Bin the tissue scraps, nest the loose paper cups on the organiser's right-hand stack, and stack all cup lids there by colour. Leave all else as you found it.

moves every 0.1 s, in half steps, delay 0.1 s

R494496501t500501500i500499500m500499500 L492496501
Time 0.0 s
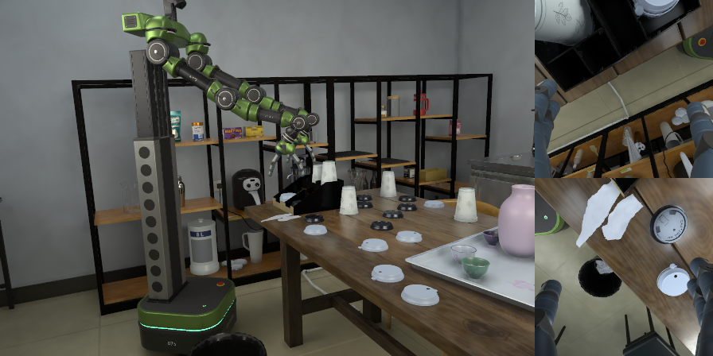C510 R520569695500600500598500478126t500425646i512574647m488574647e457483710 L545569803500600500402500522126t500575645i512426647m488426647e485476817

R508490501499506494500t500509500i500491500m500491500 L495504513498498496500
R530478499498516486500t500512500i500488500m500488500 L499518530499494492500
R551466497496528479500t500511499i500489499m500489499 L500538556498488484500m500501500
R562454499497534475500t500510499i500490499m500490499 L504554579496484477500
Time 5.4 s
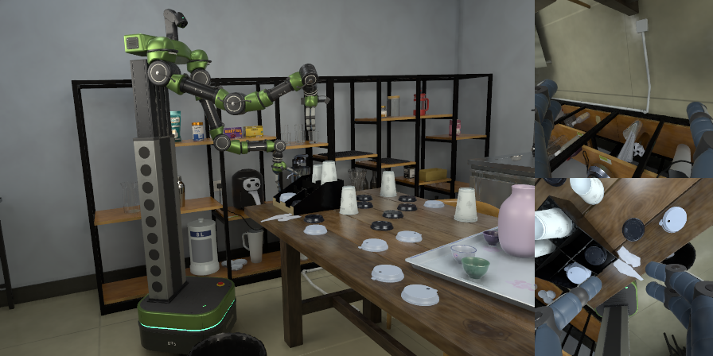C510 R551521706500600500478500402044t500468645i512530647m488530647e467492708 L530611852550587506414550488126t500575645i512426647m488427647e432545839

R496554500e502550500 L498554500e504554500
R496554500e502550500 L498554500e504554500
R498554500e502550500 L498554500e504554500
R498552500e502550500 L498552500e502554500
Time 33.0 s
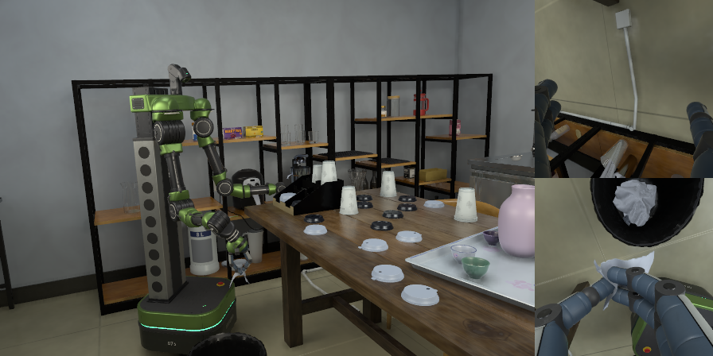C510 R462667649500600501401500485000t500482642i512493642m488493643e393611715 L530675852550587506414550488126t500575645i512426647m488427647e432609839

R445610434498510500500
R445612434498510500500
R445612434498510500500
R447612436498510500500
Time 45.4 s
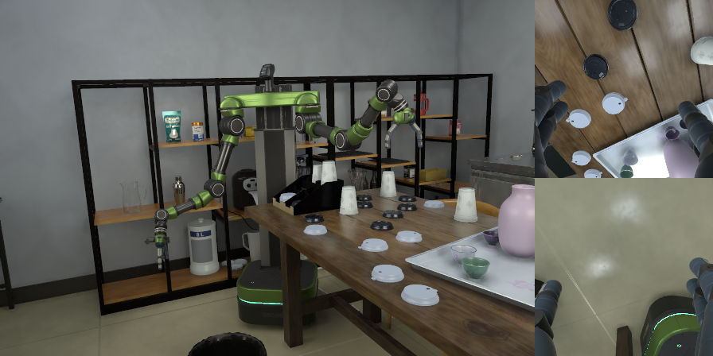C510 R354690756500600500494500600126t500426645i512573647m488573647e423606817 L641540663500600500599500489114t500566646i512435647m488435646e596537727

B502511485
B501506491
hold
hold
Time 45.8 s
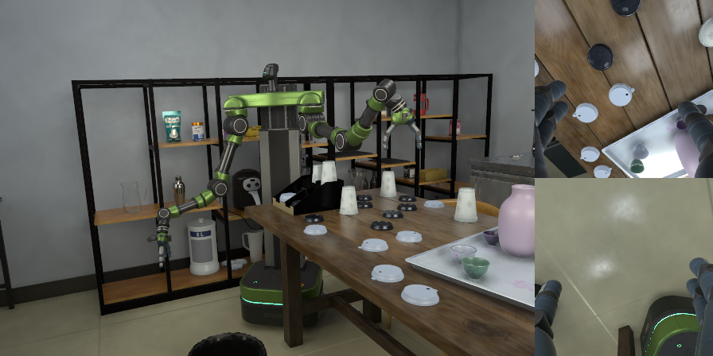C510 R354690761500600500498500600126t500426645i512573647m488573647e425606818 L638540656500600500599500485114t500566646i512435647m488435646e596537723

hold
hold
hold
L523510507496498500500
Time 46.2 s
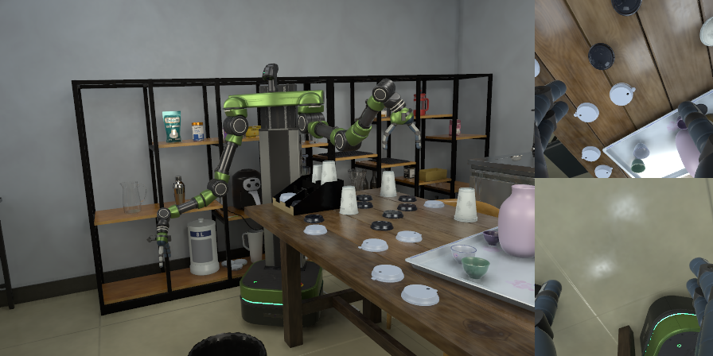C510 R354690761500600500498500600126t500426645i512573647m488573647e425606818 L637540657500600500599500485114t500566646i512435647m488435646e595537723

L547520513492498499500
L576532522488496501500
L596540526484494500500
L608548528482494500500
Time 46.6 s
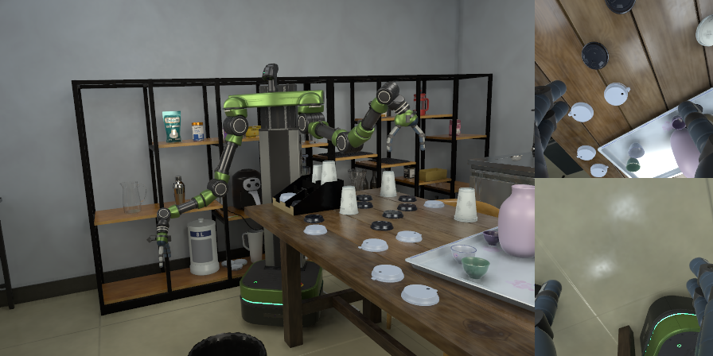C510 R354690761500600500498500600126t500426645i512573647m488573647e425606818 L643543658500600496599499486114t500566646i512435647m488435646e599540725

L614552528482494500500
L616550528482494500500
L615550530480494502500
L615550530480492502500
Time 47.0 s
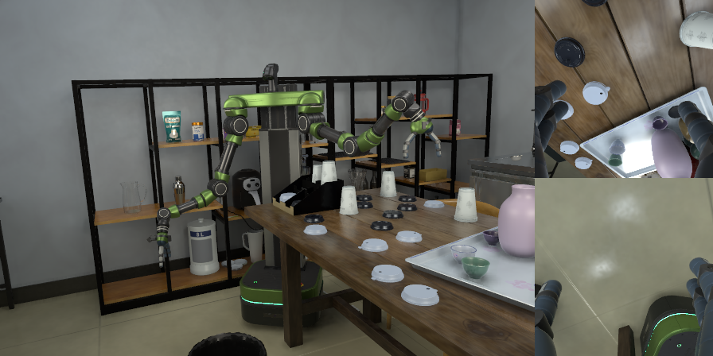C510 R354690761500600500498500600126t500426645i512573647m488573647e425606818 L662551662500599486599499489114t500566646i512435647m488435646e609546732

L615552530480492502500
L617552531480492500500
L615552530482494500500
L615552530482494500500
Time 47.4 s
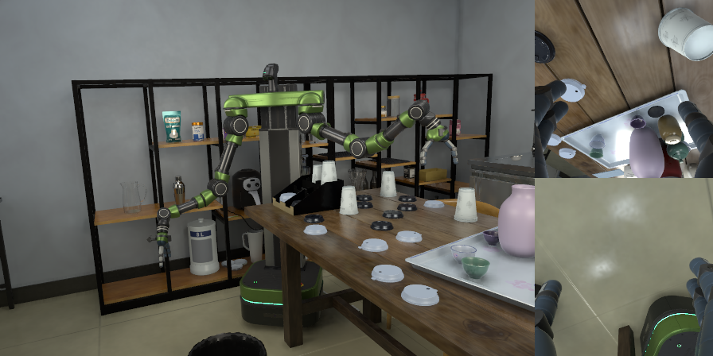C510 R354690761500600500498500600126t500426645i512573647m488573647e424605818 L682560666499597475600499494114t500566646i512435647m488435646e618549740

L614550528480494502500
L606552527482494500500
L594554524484494500500
L572554520486496500500
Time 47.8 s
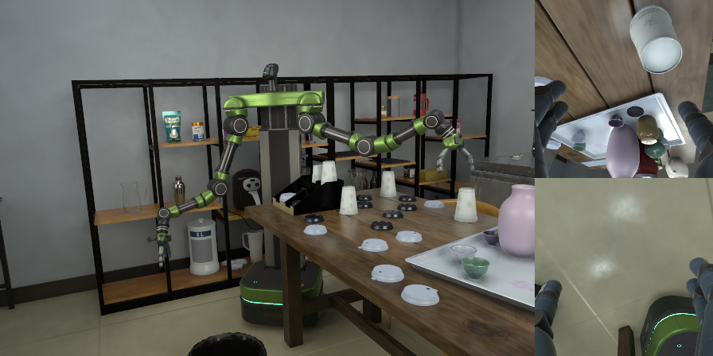C510 R354690761500600500498500600126t500426645i512573647m488573647e424605818 L702570670499594465600500497114t500566646i512435647m488435646e627547747

L549550515490496499500
L525532509494498499500
hold
L502502502
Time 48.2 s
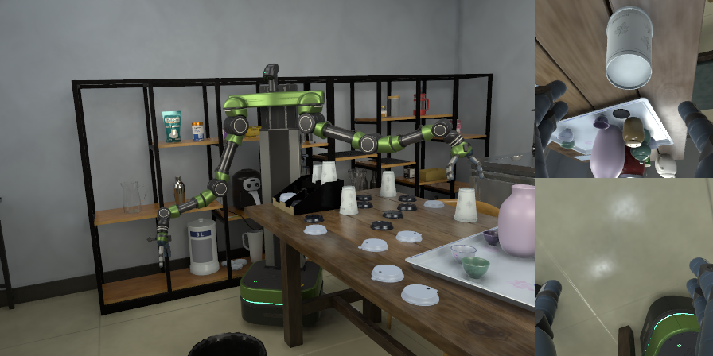C510 R354690761500600500498500600126t500426645i512573647m488573647e424605818 L712578673499592460600501499114t500566646i512435647m488435646e631545750

hold
hold
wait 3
L496496502
hold
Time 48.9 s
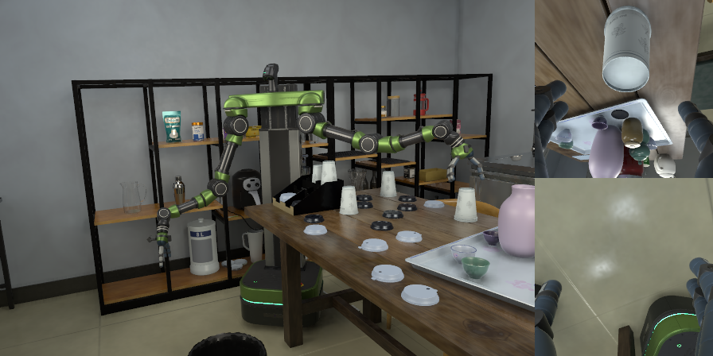C510 R354690761500600500498500600126t500426645i512573647m488573647e424605818 L713579673499591459600500499114t500566646i512435647m488435646e631545751

hold
L498496502
hold
hold
L502536500t500492500i500508500m500509500
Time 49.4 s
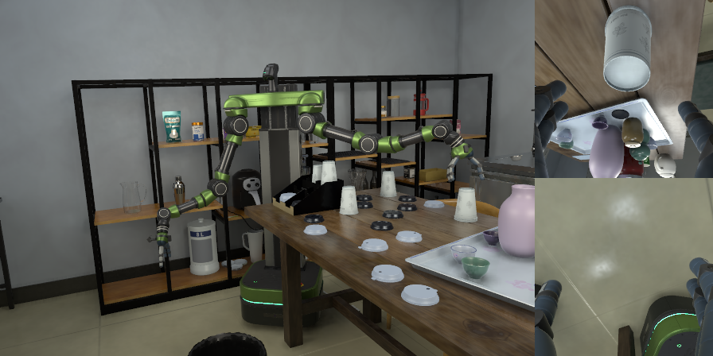C510 R354690761500600500498500600126t500426645i512573647m488573647e424605818 L712579672499591459600500499114t500566646i512435647m488435646e631545750

L506572499t500489500i500512500m500513500
L506592497t500489500i500512500m500512500
L504582498t500489499i500512500m500512500
L502556500t500489500i500512500m500512500
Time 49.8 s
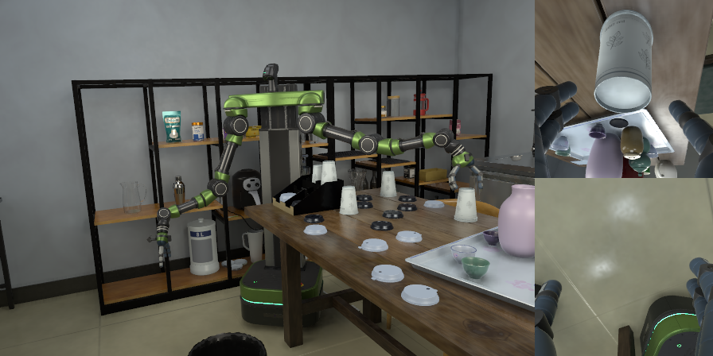C510 R354690761500600500498500600126t500426645i512573647m488573647e424605818 L713592672499591459600501499088t500553646i512448647m488449646e631546751

L500530502t500489500i500512500m500512500
Lt500488500i500512500m500512500
Lt500488500i500512500m500512500
Lt500488500i500512500m500512500
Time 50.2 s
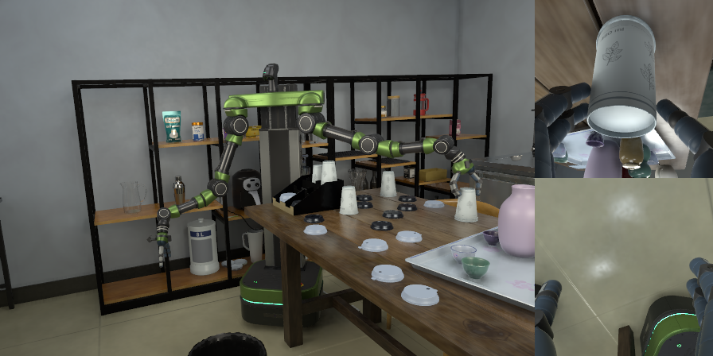C510 R354690761500600500498500600126t500426645i512573647m488573647e424605818 L714596671499591459600500499063t500541646i512461647m488462646e631546751

Lt500499500i500501500m500499500
Lt500496499i500503499m500500499
Lt500494498i500505499m500502499
R500498502
R500494502e500494500 L498492504t500493499i500507499m500505500e498498500
R500486502e498486500 L498484504e498490500
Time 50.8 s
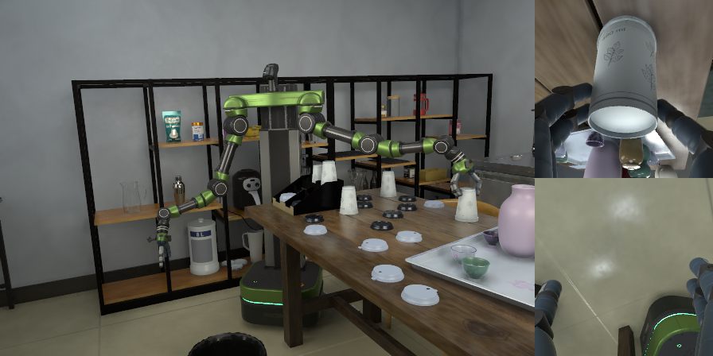C510 R354690761500600500498500600126t500426645i512573647m488573647e424605818 L714596671499591459600500499058t500538645i512461647m488464646e631546751

R500476502e498474498 L498474502e498480500
R498468502e498466498 L498464502e498468498
R498460502e498458498 L498456502e498458498
R498452500e498452498 L498448502e498452498
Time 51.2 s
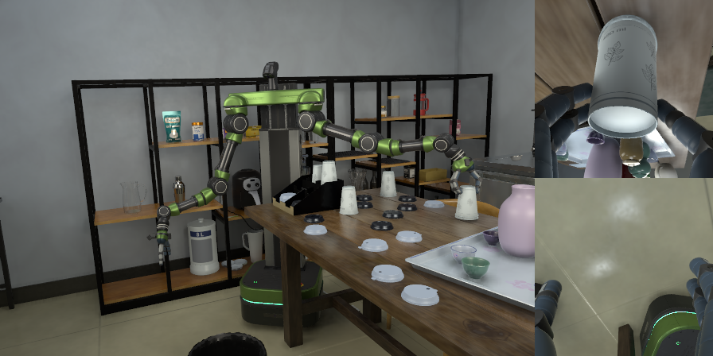C510 R354686761500600500498500600126t500426645i512573647m488573647e425602818 L714593672500591459600500499058t500538645i512462646m488465647e630543751

R500444500e500450500 L498440502e500448498
R500438500e504450500 L498432504e500446498
R500442502e502448500 L498436504e500446498
R500444502e500446500 L500440504e500446498
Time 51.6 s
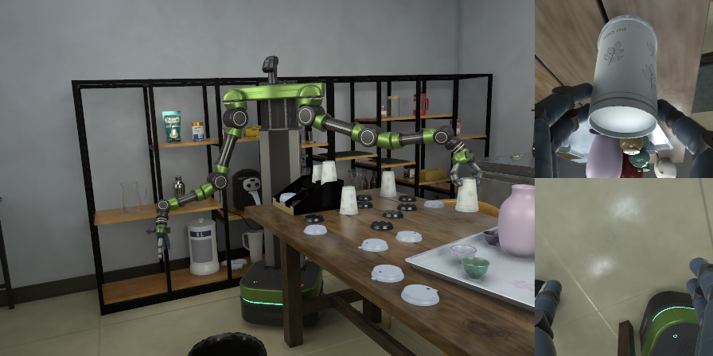C510 R354677761500600500498500600126t500426645i512573647m488573647e425594818 L713584671500591459600500499058t500538645i512462646m488465647e630535751

R500444502e500446500 L498444504e500446498
R500444502e500446500 L498444502e500444498
R498446502e498446500 L498442502e498444498
R498450502e498446498 L498446502e500446498
